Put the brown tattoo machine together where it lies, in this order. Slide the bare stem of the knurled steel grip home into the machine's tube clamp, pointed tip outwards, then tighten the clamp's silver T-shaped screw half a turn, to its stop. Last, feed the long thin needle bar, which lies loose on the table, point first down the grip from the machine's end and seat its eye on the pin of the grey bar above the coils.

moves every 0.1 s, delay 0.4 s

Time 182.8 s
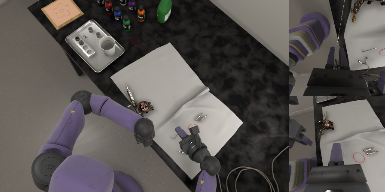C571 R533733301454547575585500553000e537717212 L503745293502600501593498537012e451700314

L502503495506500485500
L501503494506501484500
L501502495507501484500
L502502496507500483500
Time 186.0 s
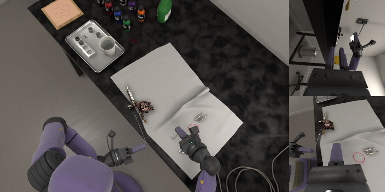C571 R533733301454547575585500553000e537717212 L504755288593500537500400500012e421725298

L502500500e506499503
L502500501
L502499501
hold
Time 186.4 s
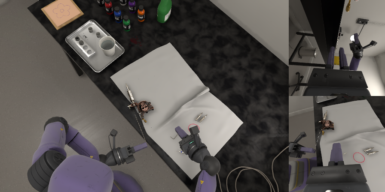C571 R533733301454547575585500553000e537717212 L505755289593500537500400500012e422726299

L500499499
hold
hold
L499498499
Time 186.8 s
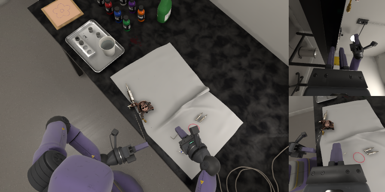C571 R533733301454547575585500553000e537717212 L506756289593500537500400500012e424725299

hold
L500498499
L500497499
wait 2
L500498499
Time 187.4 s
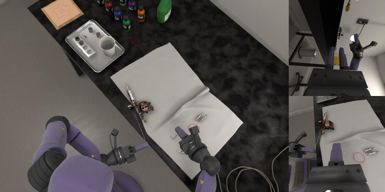C571 R533733301454547575585500553000e537717212 L506755289593500537500400500012e424725299

hold
hold
hold
hold
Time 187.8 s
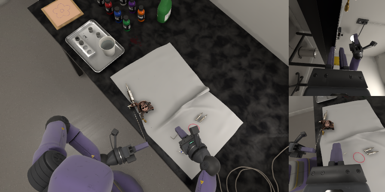C571 R533733301454547575585500553000e537717212 L507754289593500537500400500012e424725300

L499500499500500500488
hold
hold
hold
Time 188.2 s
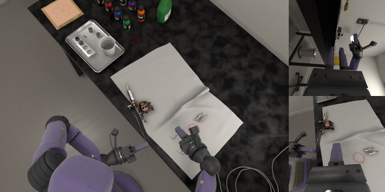C571 R533733301454547575585500553000e537717212 L507754289593500537500400500012e424725300

hold
hold
L500500500
hold
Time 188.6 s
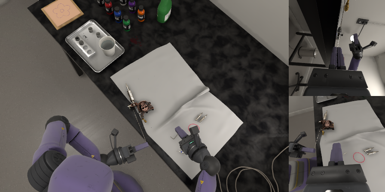C571 R533733301454547575585500553000e537717212 L506754289593501537500400500001e423725300

hold
L499500499
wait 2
R497499500500500499500 L500499499
R494500503500500498500 L499498498
R490500506500501497500 L499497498500501499500
R486500509501502495500 L498496498500502499500
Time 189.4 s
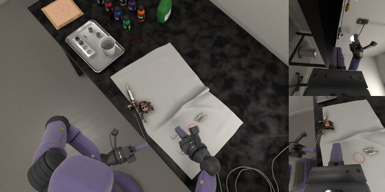C571 R533733301454547575585500553000e537717212 L506755289593501537500400500001e424725300

R481501513501502493500 L498496498500502500500
R476501516501502492500 L498496498499502500500
R474501518501502491500 L498496498499502499500
R472501520501502491500 L498496498500502499500
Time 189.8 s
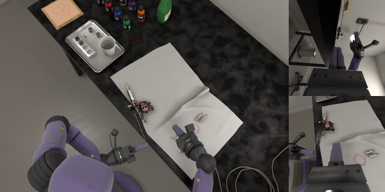C571 R528733305458550576586494551000e537718213 L506754289594500535500400500001e423725300

R472500520502502491500 L498497498500503500500
R473501519502502490500 L497497498499503500500
R476502517501503491500 L497497498499503500500
R480503515501502493500 L497498498500504500500
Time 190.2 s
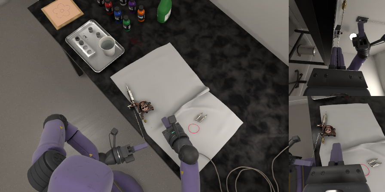C571 R516734314467554578585482549000e534718220 L505752288595500532499400501001e422723301

R485506513501501496500 L498499498500504500500
R490509510500501497500 L498499498500503500500
R494510508 L498498498500502499500
R496510506 L498498498500502499500
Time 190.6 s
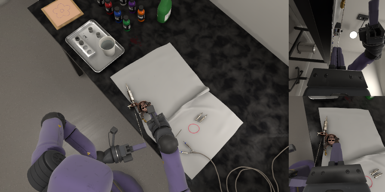C571 R506736322476556580584470546000e528718229 L504752288596500527499400503001e420721302

R497509505 L499499499500502500500
R497507504
R498505502 L499499498500501500500
R499503501
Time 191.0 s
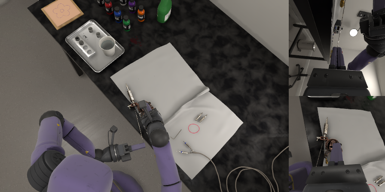C571 R504740326478557579584469545000e523719233 L503751288597499524499400503001e419720303

hold
hold
hold
hold
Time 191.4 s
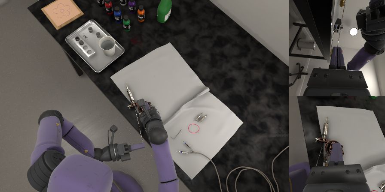C571 R503743328478556579584469545000e521719234 L503751288598500522499400503001e419719303

hold
R501499497 L501499499
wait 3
L500499500
L500499501
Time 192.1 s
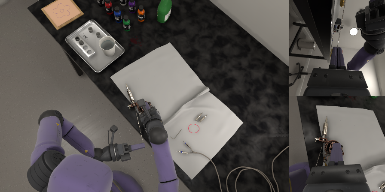C571 R504743328478556580584469545000e522719234 L503751288598500522499400503001e419720303

L500499502
L499499503
L499500503
L499500503
L499499503
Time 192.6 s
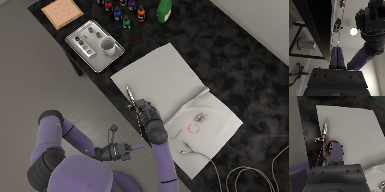C571 R504743328478556580584469545000e522719234 L503751289598500522499400503001e419719303

L499499503
L500499503500499500500
L500499503
L500500502
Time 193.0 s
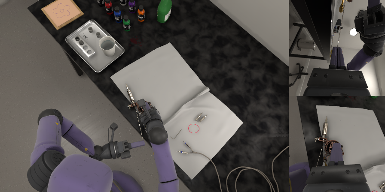C571 R504743328478556580584469545000e522719234 L503751291598500522499400503001e419718304

L500500502
hold
L500499500
hold
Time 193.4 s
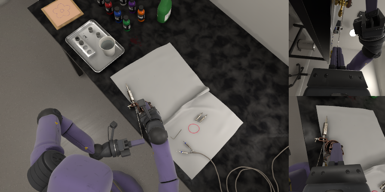C571 R504743328478556580584469545000e522719234 L503751292597500523499400503001e418718304

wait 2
L500499500500499500500
L501499502500498500500
L501498504500497500500
L501498505
L500498506499498500500
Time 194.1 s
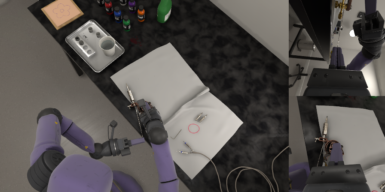C571 R504743328478556580584469545000e522719234 L503751293597500524499400503001e418718304

L500499508499497500500
L500499509500497500500
L499499509501497500500
L498499509
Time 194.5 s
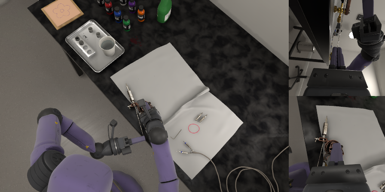C571 R504743328478556580584469545000e522719234 L503751296596500527499400504001e418717305

L498500509501498500500
L498500509
L498500508
L498500507500499500500
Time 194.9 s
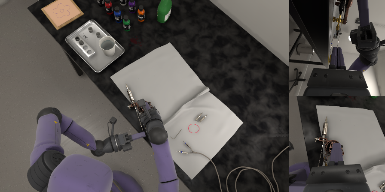C571 R504743328478556580584469545000e522719234 L503751300595500531499400504001e418717305

L498500506
L498500505
L498499504501499500500
hold
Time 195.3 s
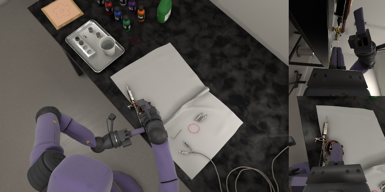C571 R504743328478556580584469545000e522719234 L502751305595500533499400503001e418716305

L499499500
hold
hold
hold
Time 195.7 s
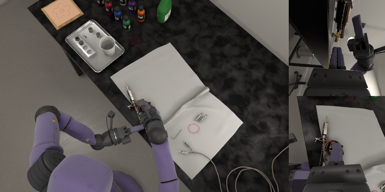C571 R504743328478556580584469545000e522719234 L502751307594499534498400503001e417715306

L499499498500502500500
L497499498499503500500
L497500498500503500500
L498501498502502501500
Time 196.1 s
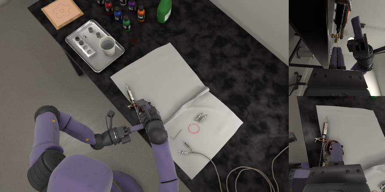C571 R504743328478556580584469545000e522719234 L501751307594499534498400503001e417715306

L498501499503501501500
L499502499
L500501499501500500500
L500500499501500500500
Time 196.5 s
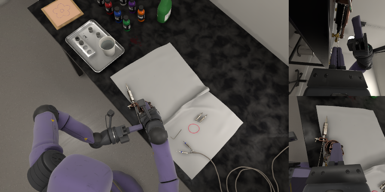C571 R504743328478556580584469545000e522719234 L500752307595500530499400502001e416714306

L501499499501499500500
L502499499500498501500
L502499499500498500500
hold
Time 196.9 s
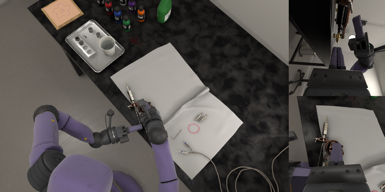C571 R504743328478556580584469545000e522719234 L500753307596500529499400500001e416714306

L501499499500499500500
hold
hold
hold
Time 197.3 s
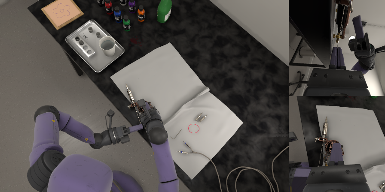C571 R504743328478556580584469545000e522719234 L501753307595500532500400500001e417715306

L499499499500501500500
L498499499500502500500
L498498499499501500500
L499496499498501499500
L500496500498500499500
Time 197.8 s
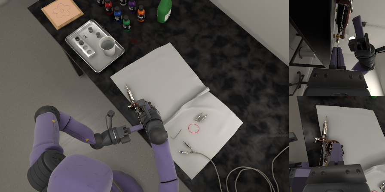C571 R504743328478556580584469545000e522719234 L501752307595500531500400500001e417715306

L501498501
L501499502500498500500
L500499504
L499499505501498500500
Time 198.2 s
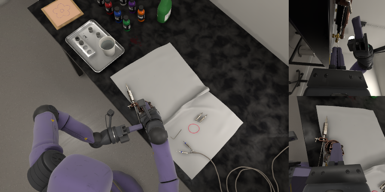C571 R504743328478556580584469545000e522719234 L501752308595500531499400503001e416714306

L498499505
L498500505
L498500505
L498499505
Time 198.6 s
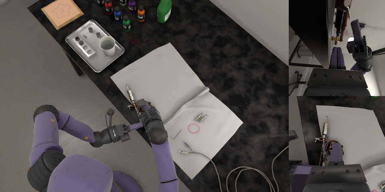C571 R504743328478556580584469545000e522719234 L501752310594500534499400502001e416714306

L498499505
L498499504500499500500
L498499504
L498499503
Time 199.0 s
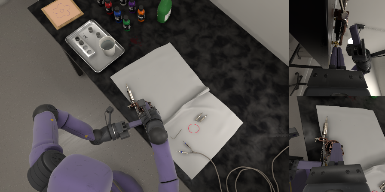C571 R504743328478556580584469545000e522719234 L500752313594500534499400502001e416713306

L499499502
L499500502
hold
L499499500
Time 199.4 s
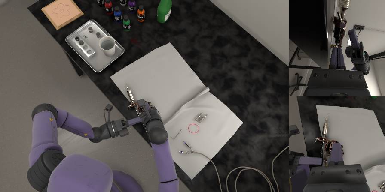C571 R504743328478556580584469545000e522719234 L499752315594500534499400502001e415712307

hold
hold
hold
hold
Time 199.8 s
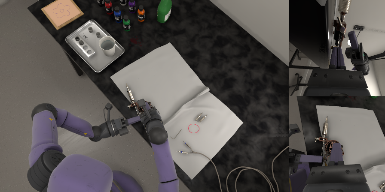C571 R504743328478556580584469545000e522719234 L499752316594500534499400502001e415712307

L499499498501501500500
hold
L499499499500501500500
hold
L499499498
hold
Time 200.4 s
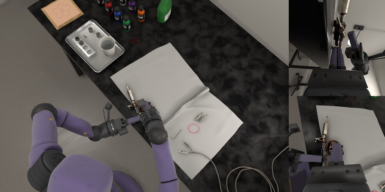C571 R504743328478556580584469545000e522719234 L498752316594499534499400502001e415712307

hold
hold
L501499499500500501500
L501499499499500502500
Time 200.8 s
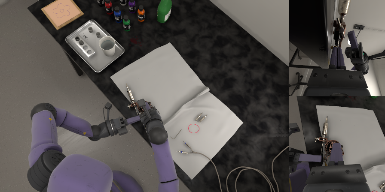C571 R504743328478556580584469545000e522719234 L498752316594500533499400502001e415712307

hold
L500499499
hold
hold
L500499499500499500514
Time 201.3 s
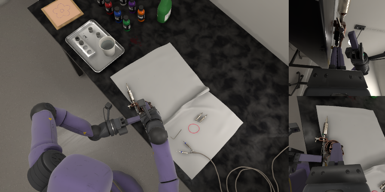C571 R504743328478556580584469545000e522719234 L498752316594502533501400503001e415711307

L500499499500499500507
hold
hold
hold
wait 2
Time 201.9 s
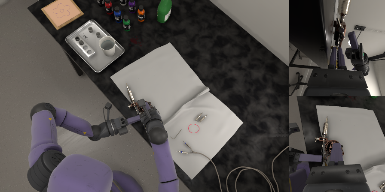C571 R504743328478556580584469545000e522719234 L498752316594502534501400503005e415711307

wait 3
L499499498
hold
L498499498
L498499498
hold
L499499499
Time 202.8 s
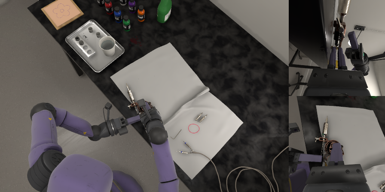C571 R504743328478556580584469545000e522719234 L498752316594502534501400503005e415711307

hold
hold
hold
L499499498
hold
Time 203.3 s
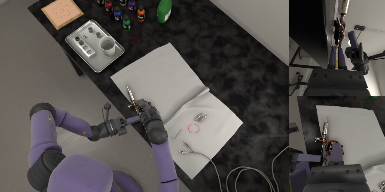C571 R504743328478556580584469545000e522719234 L497752316594502534501400503005e414711307

hold
hold
hold
L500499499500500500497
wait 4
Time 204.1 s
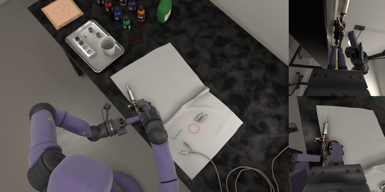C571 R504743328478556580584469545000e522719234 L497752315594502534501400503005e414711307

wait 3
L499499499500501500500
hold
L499499499
L499499500
L499499500
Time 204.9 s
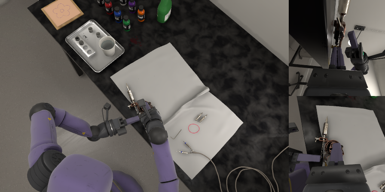C571 R504743328478556580584469545000e522719234 L497752316594502533501400503000e414711307

L499499500
L499499500
L499499500
hold
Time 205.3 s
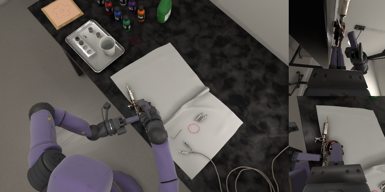C571 R504743328478556580584469545000e522719234 L497752316594502533501400503000e414711307

hold
hold
L500499499
L499499500500501500500
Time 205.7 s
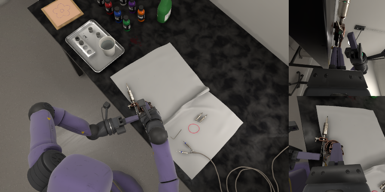C571 R504743328478556580584469545000e522719234 L496752317594502533501400503000e414710307

hold
L499500501
L499500501
L499499500
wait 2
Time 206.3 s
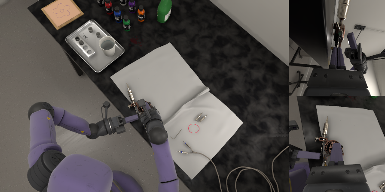C571 R504743328478556580584469545000e522719234 L496752317595502532501400504000e413710307

L500499499
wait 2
L500499499
L500499500
L499499501
hold
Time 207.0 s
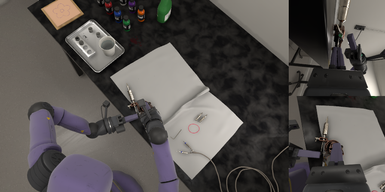C571 R504743328478556580584469545000e522719234 L496752318595502532501400504000e413710307

L499499500
hold
hold
hold
hold
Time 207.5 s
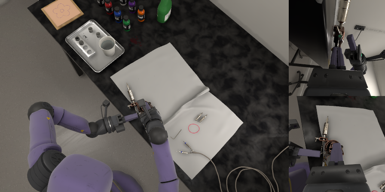C571 R504743328478556580584469545000e522719234 L496752319595502532501400503000e413710307

L500499499
hold
hold
L500499499
hold
hold
L500499499500500500508
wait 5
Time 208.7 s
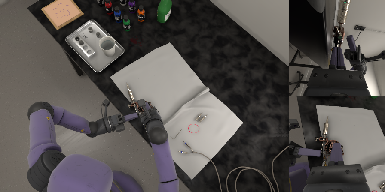C571 R504743328478556580584469545000e522719234 L496752319595502532501400504006e413710307

hold
hold
hold
L499499498
